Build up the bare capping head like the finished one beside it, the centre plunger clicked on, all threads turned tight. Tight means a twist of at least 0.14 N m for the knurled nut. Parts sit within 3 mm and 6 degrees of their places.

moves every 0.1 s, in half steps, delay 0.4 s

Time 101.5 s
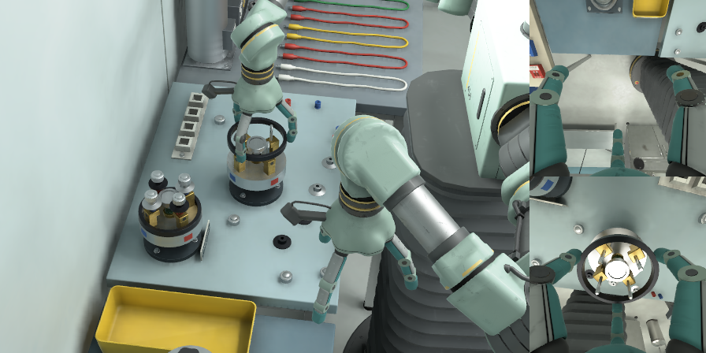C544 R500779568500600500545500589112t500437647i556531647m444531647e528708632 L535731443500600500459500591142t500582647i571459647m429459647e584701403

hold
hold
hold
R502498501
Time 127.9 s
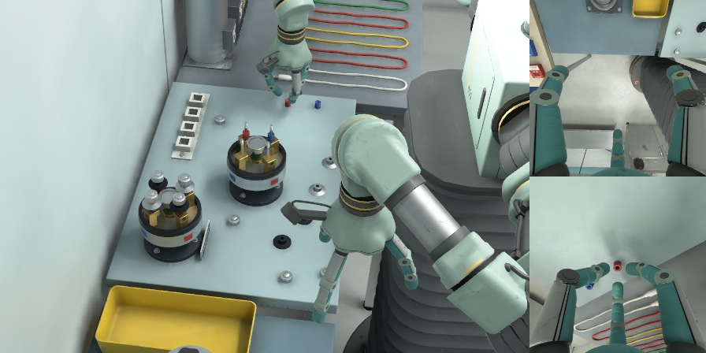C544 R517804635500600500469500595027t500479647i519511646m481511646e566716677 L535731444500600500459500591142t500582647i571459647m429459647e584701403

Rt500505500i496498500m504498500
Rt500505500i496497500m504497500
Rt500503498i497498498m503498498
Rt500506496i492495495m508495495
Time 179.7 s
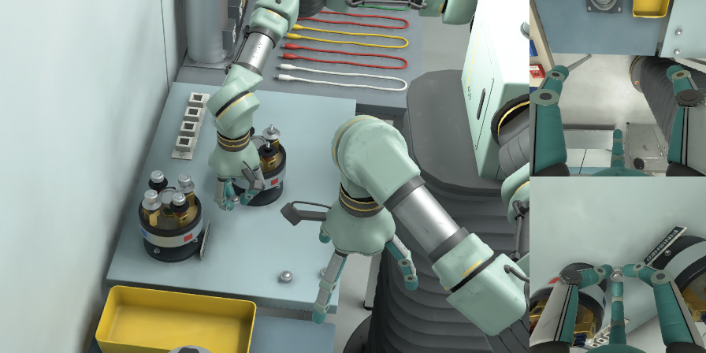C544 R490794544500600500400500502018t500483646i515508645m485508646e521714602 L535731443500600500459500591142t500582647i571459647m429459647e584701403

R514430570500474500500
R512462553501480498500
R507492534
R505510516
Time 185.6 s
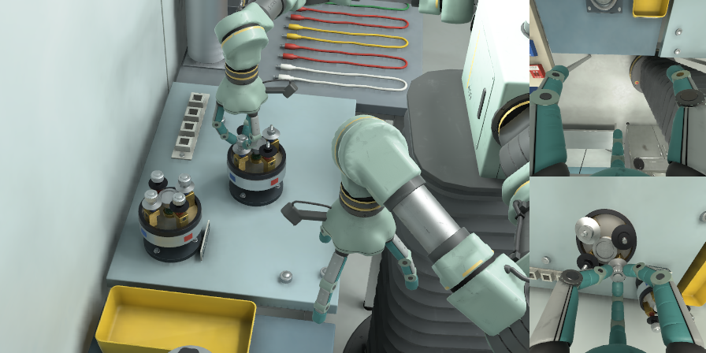C544 R493774562500600500454500411018t500483645i515508646m486508646e525723624 L535731443500600500459500591142t500582647i571459647m429459647e584701403

R501500503500400500500t500497500i502501500m498501500
R501500503500362500500i502501500
R502498501500346500500
R501496503498344499500
R503496503498342499500i502500500m499501500e499470497
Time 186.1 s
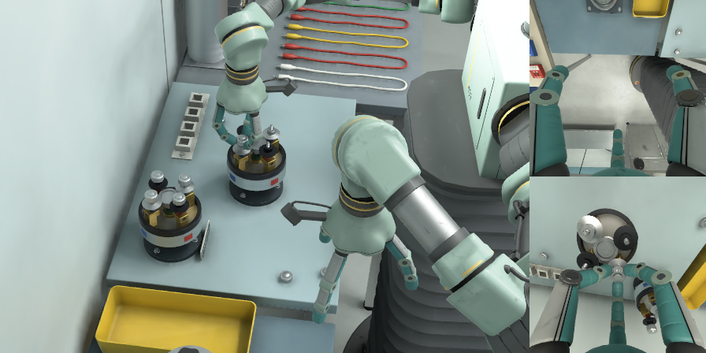C544 R493774562500600500466500406021t500482646i516510646m484509646e525723624 L535731443500600500459500591142t500582647i571459647m429459647e584701403

R503496503498342499500
R504498501499342502500t500499500m498501500
R502498501499342502500t500498501i501501500
R502498501499342502500
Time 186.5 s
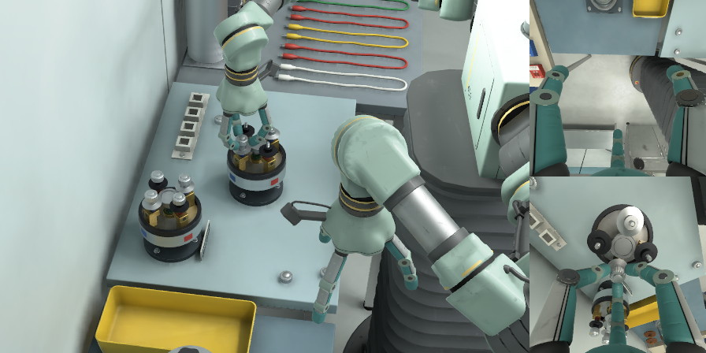C544 R493774562500600500547500412024t500480646i517510646m483510646e525717625 L535731443500600500459500591142t500582647i571459647m429459647e584701403

R501496503500342500500
R503496503500342500500
R503496503500342500500
R504498501500342500500
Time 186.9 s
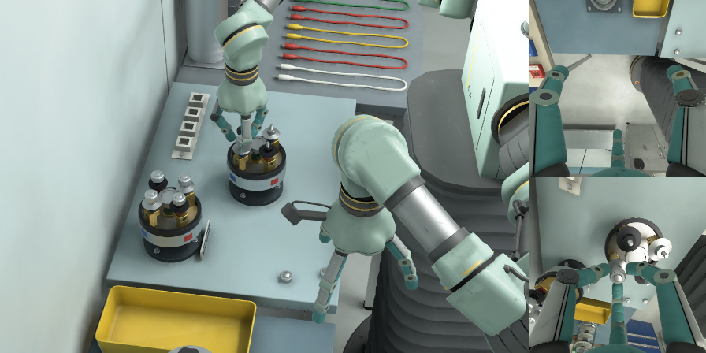C544 R493774562500600500598500479027t500479646i519511646m481511646e525712625 L535731443500600500459500591142t500582647i571459647m429459647e584701403

R502498501500342500500
R502498501500342500500
R501496503498342499500
R501498503498342499500
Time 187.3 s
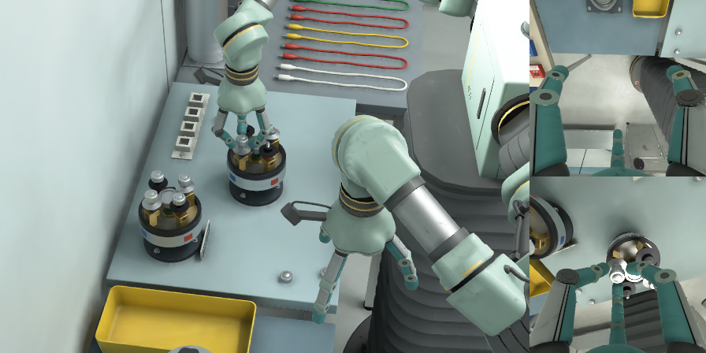C544 R493774562500600500578500562028t500478647i519511646m481511646e526707624 L535731443500600500459500591142t500582647i571459647m429459647e584701403

R503496503498342499500
R503498503500342500500
R503498503500342500500
R502498501500342500500
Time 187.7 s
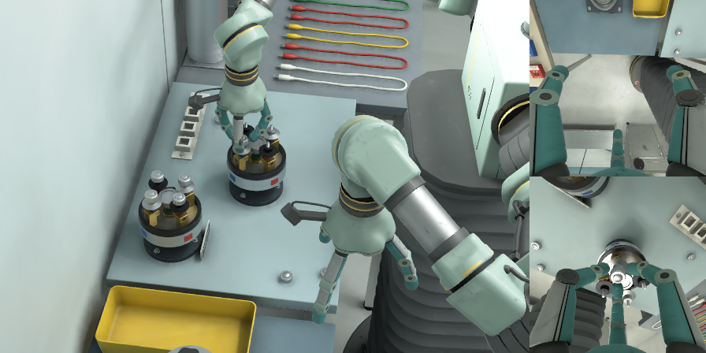C544 R493774562500600500502500600028t500478647i519511646m481511646e526702623 L535731443500600500459500591142t500582647i571459647m429459647e584701403

R502498501500342500500e500494494
R502496501498350499500
R503496503498390499500
hold
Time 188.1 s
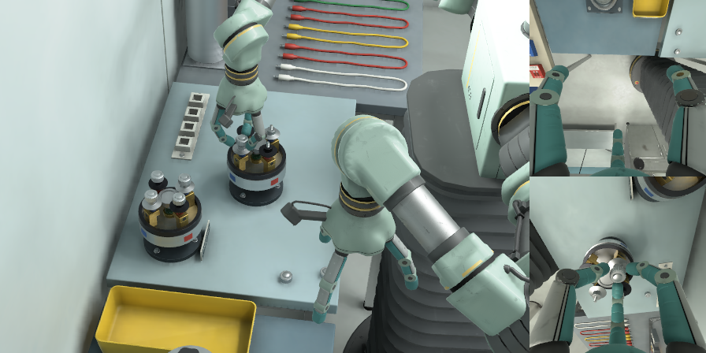C544 R493774562500600500424500565028t500478647i519511646m481511646e526699623 L535731443500600500459500591142t500582647i571459647m429459647e584701403

R503498503
R503498503500494500500
hold
R502498501
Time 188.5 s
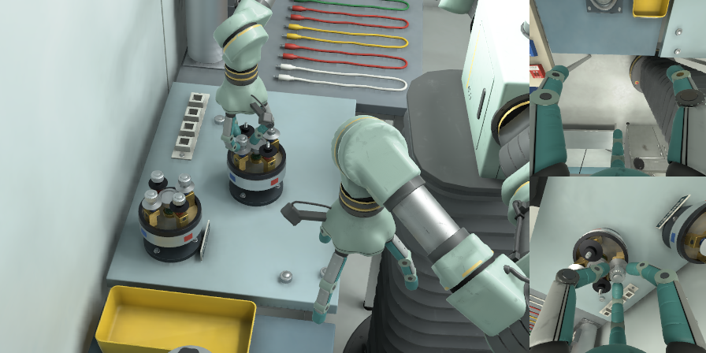C544 R493774562500600500400500500028t500478647i519511646m481511646e526698622 L535731443500600500459500591142t500582647i571459647m429459647e584701403

hold
Rt500505500i496498500m503498500
hold
R503498503499504502500t500505500i496498500m504498500
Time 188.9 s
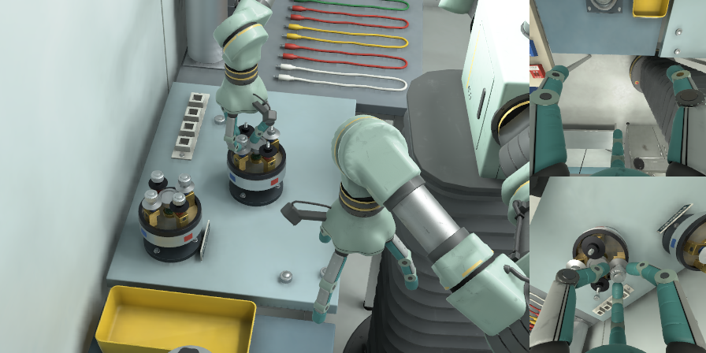C544 R493774562501600500401501489028t500478647i519511646m481511646e526697622 L535731443500600500459500591142t500582647i571459647m429459647e584701403

R503498503499506502500t500505500i496498500m504498500
R503498503500532500500t500501500i500499500m500501500
R501498503500574500500t500505497i494496497m506497497
R502498501500616500500t500510495i487493493m512493494
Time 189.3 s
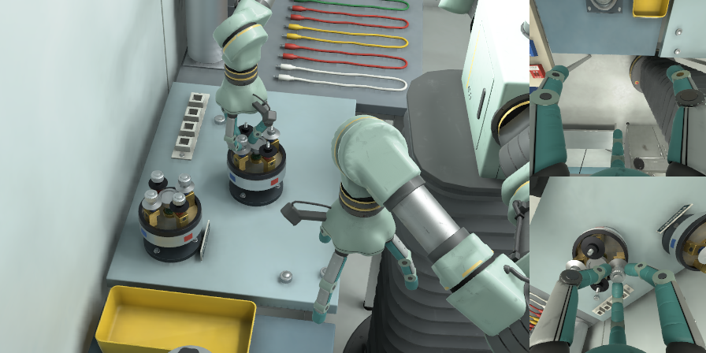C544 R493774562501600500401501489022t500482647i517510646m483509646e526697622 L535731443500600500459500591142t500582647i571459647m429459647e584701403

R502498501500640500500t500511495i485493492m513491493
R502498501500648500500t500509496i488495494m509493495
R501498503500652500500i488494494m510493495
R501498503500652500500t500510495i486493493m512492493
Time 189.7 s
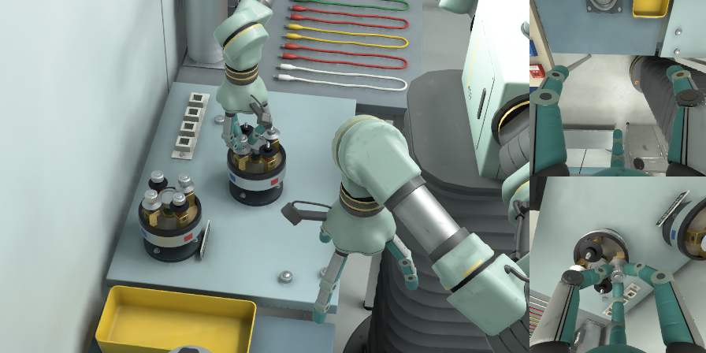C544 R493774562500600500401500512020t500483647i516509647m485510646e526698622 L535731443500600500459500591142t500582647i571459647m429459647e584701403

R501496503500652500500t500512494i485492491m513491492
R503498503500652500500i484492491m514491492
R503498503502652501500
R503498503502652501500
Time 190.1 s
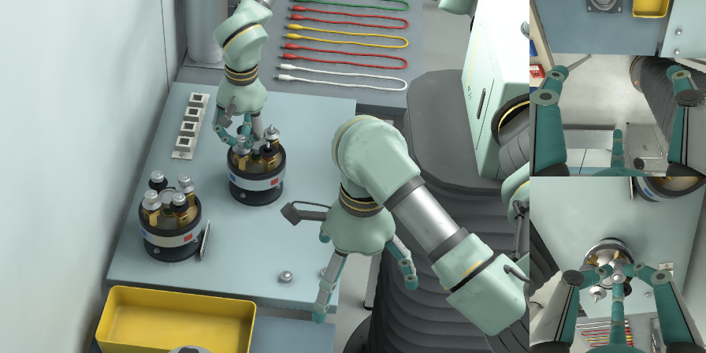C544 R493774562500600500441500581018t500484646i515509646m485509646e526700623 L535731443500600500459500591142t500582647i571459647m429459647e584701403

R502496501502650501500
R504496501500650500500
R504496501500652500500e497536503
R503498503500652500500
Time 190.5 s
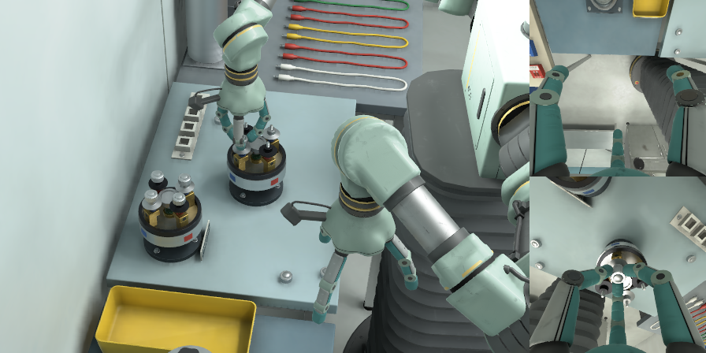C544 R493775562500600500521500598018t500484646i515508646m485509646e526703624 L535731443500600500459500591142t500582647i571459647m429459647e584701403

R503498503500652500500
R503498503500652500500
R504496501500652500500
R504498501500652500500
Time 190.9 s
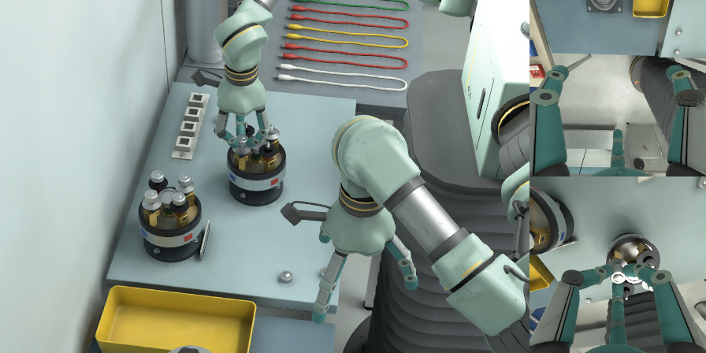C544 R493775562501600500587500550018t500484646i515509646m485509646e526706624 L535731443500600500459500591142t500582647i571459647m429459647e584701403

R502498501500650500500
R502498501500650500500
R502496501500650500500
R504498501500652500500m513490492
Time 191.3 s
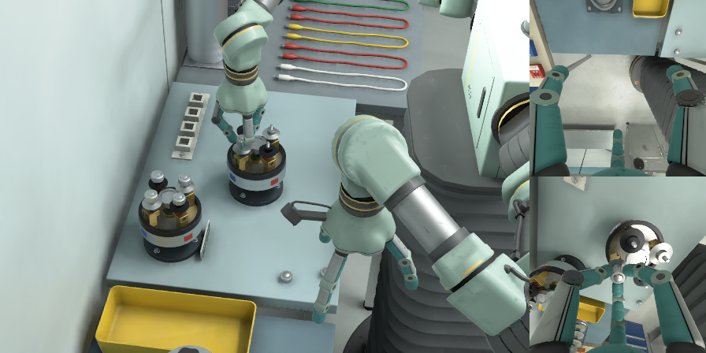C544 R493775562500600500595500468018t500484646i515509646m485509646e525712625 L535731443500600500459500591142t500582647i571459647m429459647e584701403

R502498501500652500500
R502498501501652498500
R502498501501650498500
R501498503500626500500
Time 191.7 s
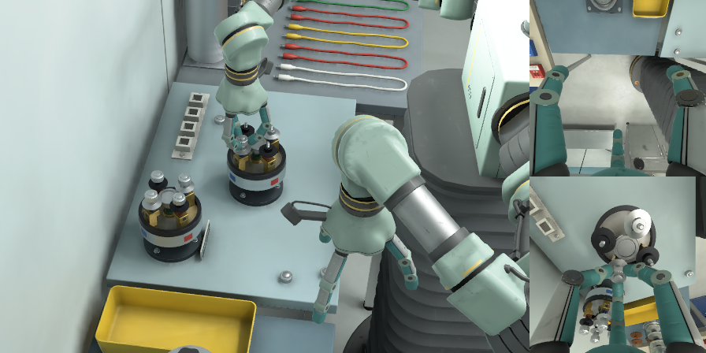C544 R493775562500600500540500408018t500484646i515509646m485509646e525717625 L535731443500600500459500591142t500582647i571459647m429459647e584701403

R503498503500582500500
hold
hold
hold
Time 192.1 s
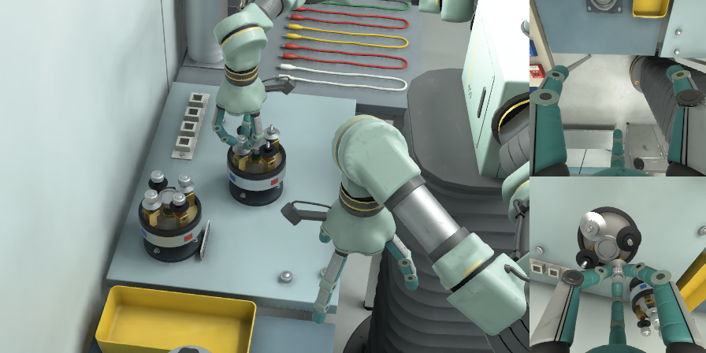C544 R493775562501600500458500409018t500484646i515509646m485508646e525722624 L535731443500600500459500591142t500582647i571459647m429459647e584701403

hold
R502496501500498500500t500509496i488494494m511493494
R502496501500490500500t500503498i496498498m504498498
R502496501500452500500t500499500i501500500m499500500
